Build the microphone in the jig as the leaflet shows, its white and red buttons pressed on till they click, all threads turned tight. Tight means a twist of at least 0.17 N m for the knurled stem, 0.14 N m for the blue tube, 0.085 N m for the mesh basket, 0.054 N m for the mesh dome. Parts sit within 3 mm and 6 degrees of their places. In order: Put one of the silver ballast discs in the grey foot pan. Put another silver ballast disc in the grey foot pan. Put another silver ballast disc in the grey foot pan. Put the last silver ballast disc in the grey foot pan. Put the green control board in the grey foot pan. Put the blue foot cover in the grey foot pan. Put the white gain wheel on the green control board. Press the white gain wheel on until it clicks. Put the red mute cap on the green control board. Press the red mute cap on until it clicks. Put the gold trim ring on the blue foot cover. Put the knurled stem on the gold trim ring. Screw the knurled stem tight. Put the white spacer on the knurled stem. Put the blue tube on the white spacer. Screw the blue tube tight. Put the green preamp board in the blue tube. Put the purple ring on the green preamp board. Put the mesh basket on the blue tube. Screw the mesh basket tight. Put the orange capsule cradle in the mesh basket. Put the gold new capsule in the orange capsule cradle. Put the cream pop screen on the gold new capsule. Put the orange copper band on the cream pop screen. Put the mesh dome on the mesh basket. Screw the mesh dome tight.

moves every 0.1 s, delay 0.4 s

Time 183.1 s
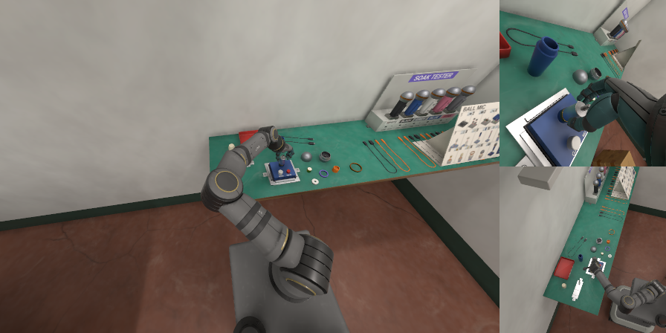C551 R541649387500600500593500538031t513517604i520561606m506561605e483588305

Ri500494500m500495500
R500500500500499500500i500499500m500494500
R500500500500499500500t501511498i499494498m499496498
Rt502521495i498490497m499492496
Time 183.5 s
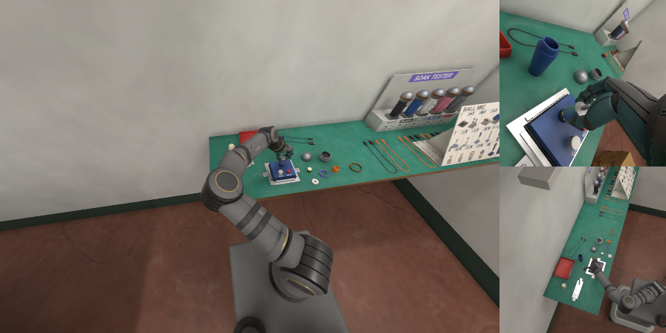C551 R541649386500600500592500539024t513518605i520554606m506555605e484587305

Rt503529490i497486494m499488493
R500500500500501500500t502521494i498489496m500491496
R501500500500510500500t502520494
R501499500500520500500
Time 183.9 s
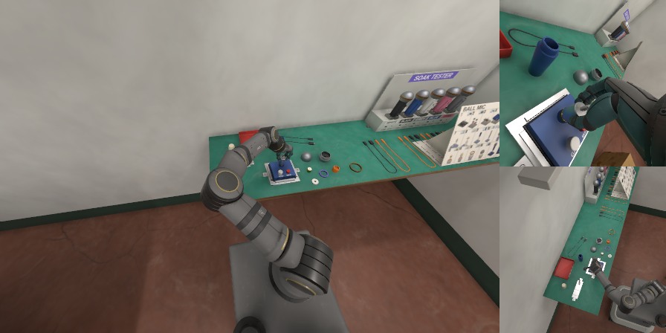C551 R541649386500600500592500540020t513520604i520552606m505553605e484587305

R501500500500525500500m499491496
R501500500500525500500t504521493m499489495
R501500499500523500500t506522493i497489496
R502500499500521500500t508525491i497488495m499486493
R502499499500520500500t509527490i497487495m498485493
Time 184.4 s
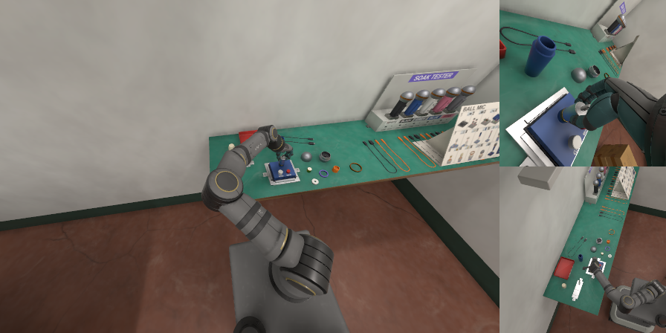C551 R541649386500600500597500525019t511521604i521552605m506554605e484591307

R501499499500519500500t510527490
R501500499500518500500t512527490
R501500499500517501500i497487495
R501500499500516501500
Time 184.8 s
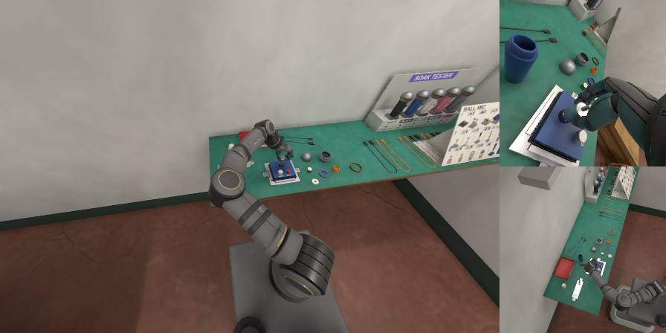C551 R541650387500600500600500497018t507521604i521551605m506554605e486596312

R501499498500514501500t514527489
R501499499500510500500
hold
Rt515526490i496486494
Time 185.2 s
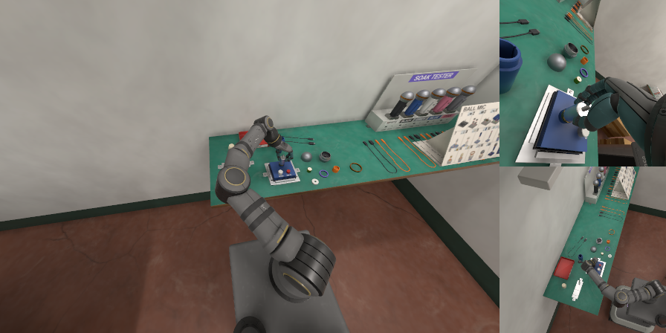C551 R541650387500600501597500475017t506522604i521551605m504554605e490598316

hold
Rt516527489
Rt513521493i497489495m501489495
Rt505507499i499496499m500496499
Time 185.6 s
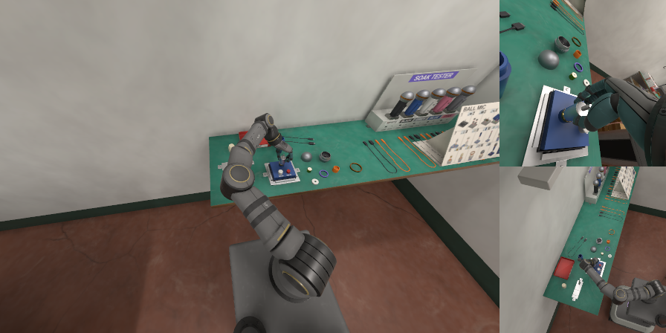C551 R541650386500600501594500465017t506523603i522551605m504553605e491599318

Rt500499500i500501500m500501500
Rt500499500i500502500m499501500
Rt500499500i500502500m500502500
R500500500t501499500i500502500m500502500
Rt502496500i500507500m500506500
Rt505493500i499510500m501507500
Rt505496501i498508500
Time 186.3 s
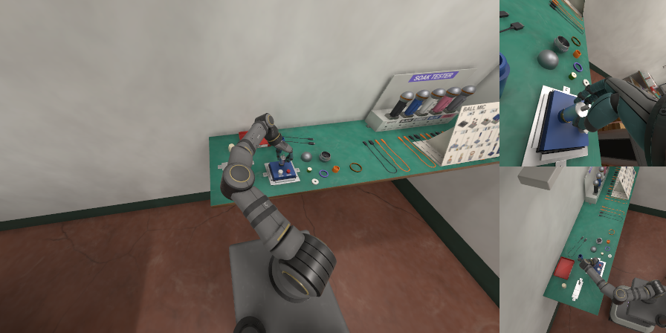C551 R541649386500600501593500464022t506520604i522553605m504555605e492598318

Rt504498501
hold
Rt502501500m501501500
hold
hold
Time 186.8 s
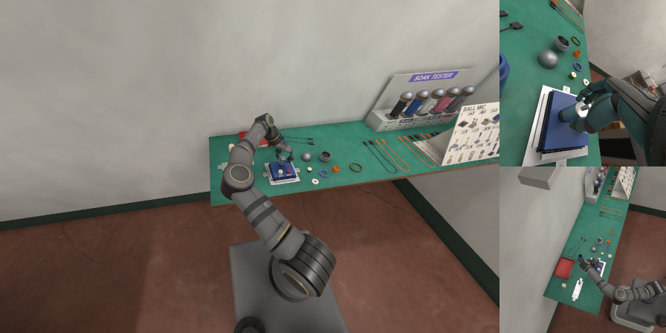C551 R541650386500600501593500464035t510514604i521562605m505562605e492598318

hold
R501491500t500497500i500504500m500503500e500500500
R501482500
R500472500i500503500m500503500
R502467499500498500500
R510473495500491500500
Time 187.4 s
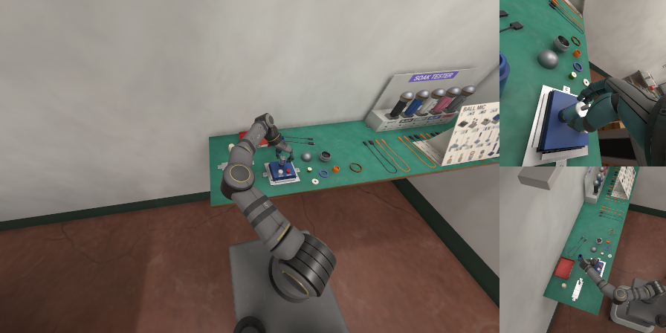C551 R541649386500600501593500464036t512515604i520564605m506564605e492598318

R519484491499482500500
R526494488499474500500
R529500486500470500500e487483479
R531508485500469500500
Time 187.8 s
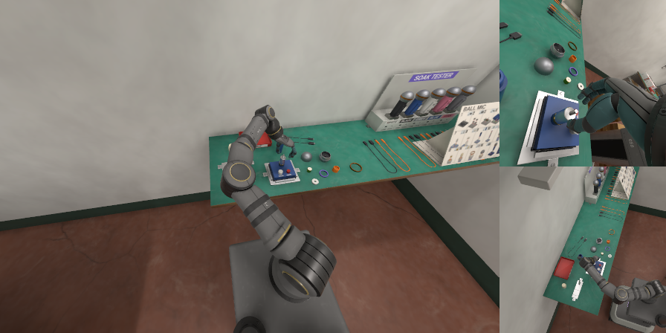C551 R542638386500600501595500468041t512513604i520566605m506567605e492594317

R531514485500469500500
R532521485500468500500
R531524485500468500500
R532526484500468500500
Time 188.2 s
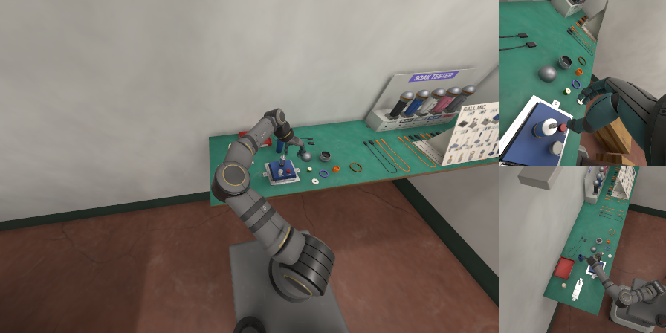C551 R552638381499600500600501503041t512513604i520566605m506567605e487587309

R531526485500469499500
R530525486501471500500
R527523487501472500500
R523517489501476500500
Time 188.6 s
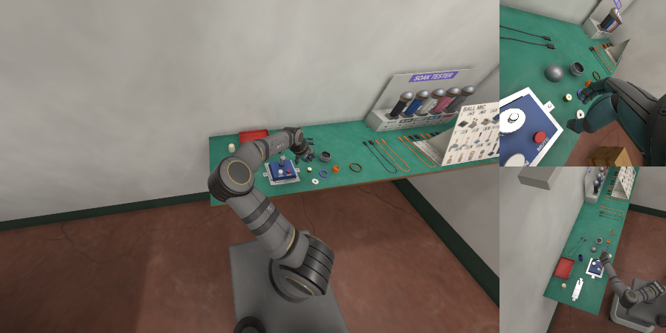C551 R564646375499600499590501543041t512513604i520566605m506567605e493574306

R518511493501481499500
R514508495501485499500
R513509495500486500500
R512508495500488500500
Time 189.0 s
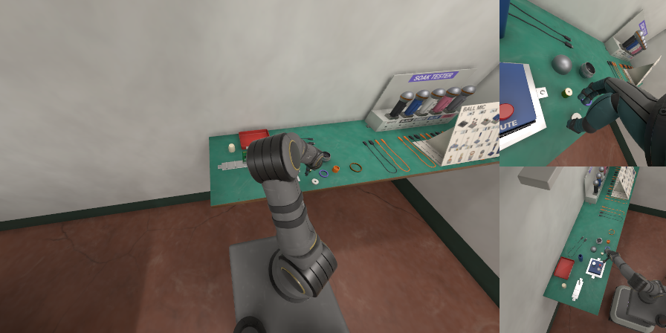C551 R574656370499600499570501571041t512513604i520566605m506567605e520557305

R510506496501490500500
R506503498501493500500
hold
hold
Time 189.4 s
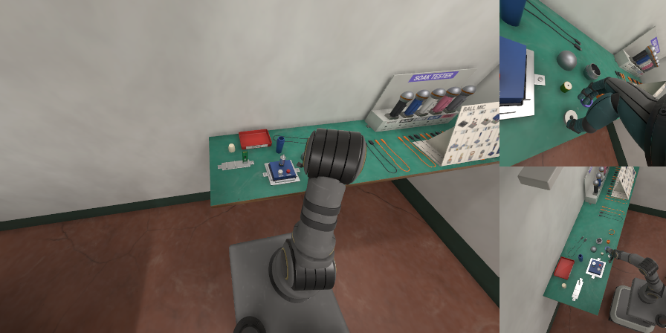C551 R579659368500600499556500583041t512513604i520566605m506567605e541553301

hold
hold
hold
hold
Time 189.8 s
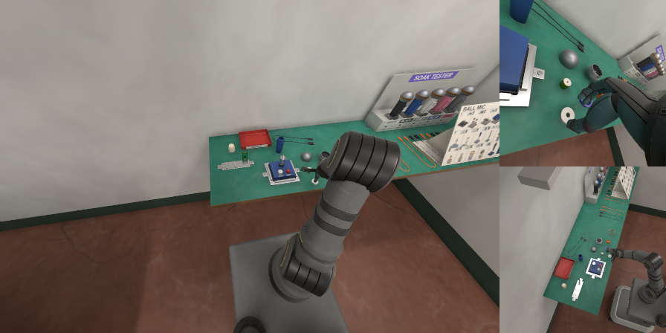C551 R580660367500600500550500586041t512513604i520566605m506567605e547553298

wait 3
R501506500
R502512500
R502517500
R501519500
R500516500
R500512500
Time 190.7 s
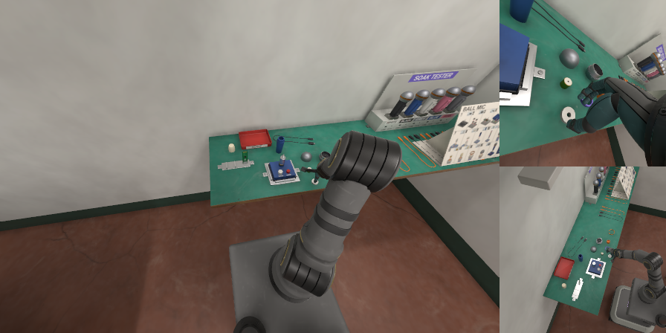C551 R581662367500600500550500586041t512513604i520566605m506567605e549554299

R500506500
hold
hold
R500501500t500506500i500495500m500495500
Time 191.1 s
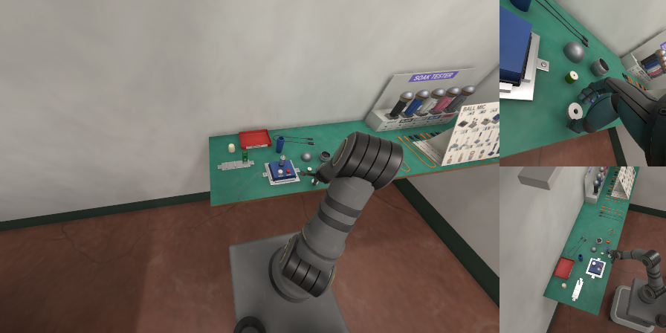C551 R581668367500600500550500586041t512513604i520566605m506567605e553557302

hold
Ri500495500
Rt500505500i500495500m500495500
Rt500505500i500495500m500495500
Ri500495500m500495500
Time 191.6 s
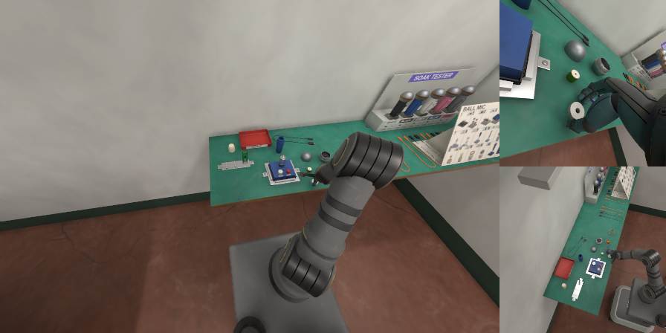C551 R581669367500600500550500586037t512514605i520563605m506564605e553557302

Rt500506500i500495500m500495500
Rt500507500i500495500m500495500
Ri500495500m500495500
Rt500504499i500499500m500499500
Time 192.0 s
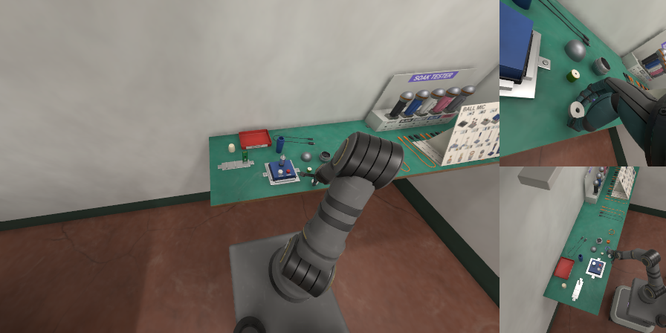C551 R581669367500600500550500586030t512515605i520557605m506558605e553557302

Rt501508498i499499499m500499499
Rt501511498i499498499m500498499
R500499501
R500494501i500497499
